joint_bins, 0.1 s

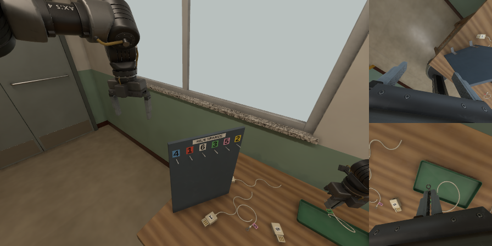R joints 75 47 -74 60 -83 -9 94, 600 -469 127, 9 7 -99, 11 -99 -6, 5. L joints 140 23 -135 83 -78 47 136, 555 306 470, 0 0 -100, 0 -100 0, 110. Torso joints 799. Base. Camera 138 20 717, 83 20 -52, 23 -97 0

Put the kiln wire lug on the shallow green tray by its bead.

135 123 110 118 129 138 125 0 129 127 128 127 127 129 127 255 127 128 128 128
